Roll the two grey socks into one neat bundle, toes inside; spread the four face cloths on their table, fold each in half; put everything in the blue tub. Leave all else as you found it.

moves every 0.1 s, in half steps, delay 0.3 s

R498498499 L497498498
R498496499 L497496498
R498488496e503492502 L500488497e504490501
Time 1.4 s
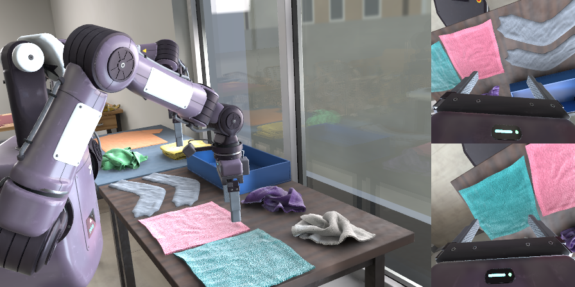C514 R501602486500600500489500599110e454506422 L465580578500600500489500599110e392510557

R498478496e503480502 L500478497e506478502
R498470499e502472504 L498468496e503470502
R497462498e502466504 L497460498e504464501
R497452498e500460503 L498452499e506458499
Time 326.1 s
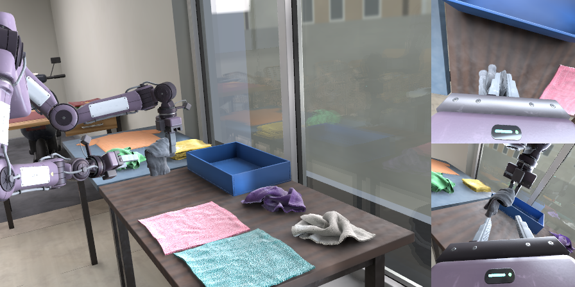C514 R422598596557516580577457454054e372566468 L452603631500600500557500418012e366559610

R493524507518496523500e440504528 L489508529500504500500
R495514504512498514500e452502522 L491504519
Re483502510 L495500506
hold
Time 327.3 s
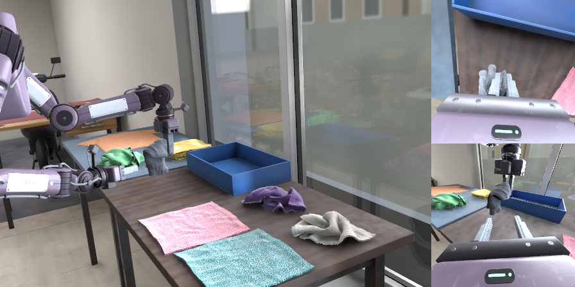C514 R419605598550514585586486451050e358567472 L449605639500600500555500416012e365560614

hold
hold
hold
hold
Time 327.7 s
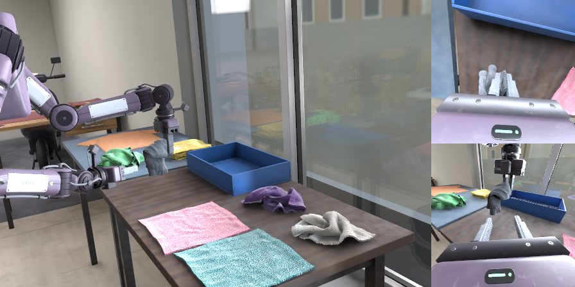C514 R420605598550514585586486451050e358567472 L449605639500600500555500416012e365560614

hold
hold
hold
hold
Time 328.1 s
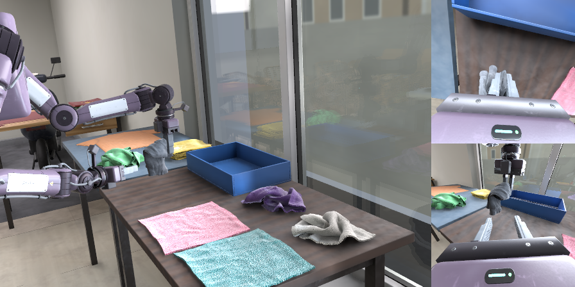C514 R420605598550514585586486451050e358567472 L449605639500600500555500416012e365560614

hold
hold
hold
hold
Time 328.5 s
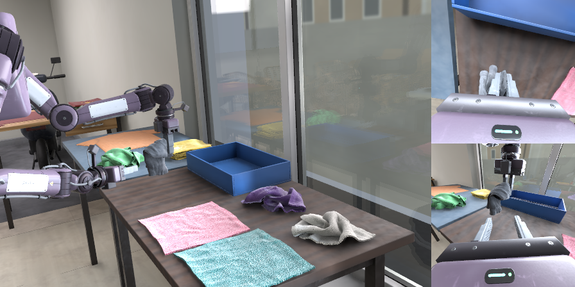C514 R420605598550514585586486451050e358567472 L449605639500600500555500416012e365560614

L497514500498502499500
L496530502498504499500
L494536505500504500500
L494532508500504500500
L493530510500504500500
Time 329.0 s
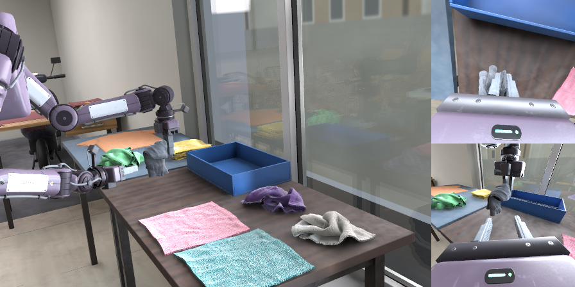C514 R420605598550514585586486451050e358567472 L449606639500600500554500416012e365560614

L492528511
L489524515
L489522519500504500500
L486522522
